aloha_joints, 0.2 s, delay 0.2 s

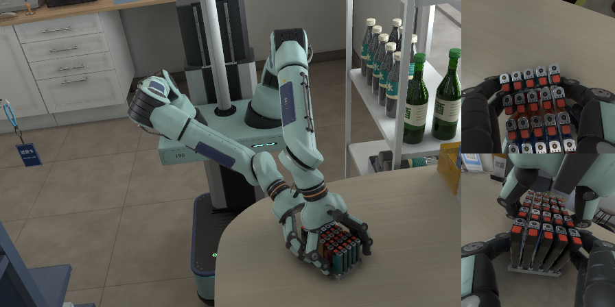R joints -9 70 32 91 34 -47 30, 763 241 875, 78 49 -37, 58 -80 15, 80, tips 0 -49 176, 15 61 178, -15 46 179. L joints -16 52 -21 69 -42 52 123, 816 274 877, 35 27 -90, 46 -88 -8, 79, tips 0 47 176, 15 -61 178, -15 -48 179. Torso joints 424. Camera 1603 95 1772, -82 -5 -57, 3 99 -13
[-0.282, 0.915, -0.372, 1.205, -0.737, 0.901, 2.140, 0.52, 0.000, 0.047, 0.176, 0.015, -0.061, 0.178, -0.015, -0.048, 0.179, -0.162, 1.220, 0.561, 1.580, 0.590, -0.823, 0.517, 0.53, 0.000, -0.049, 0.176, 0.015, 0.061, 0.178, -0.015, 0.046, 0.179, 0.424]

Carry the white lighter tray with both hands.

[-0.285, 0.910, -0.373, 1.205, -0.737, 0.907, 2.136, 0.42, 0.000, 0.038, 0.175, 0.015, -0.062, 0.178, -0.015, -0.033, 0.177, -0.164, 1.211, 0.561, 1.583, 0.596, -0.818, 0.514, 0.43, 0.000, -0.035, 0.174, 0.015, 0.062, 0.178, -0.015, 0.031, 0.176, 0.424]
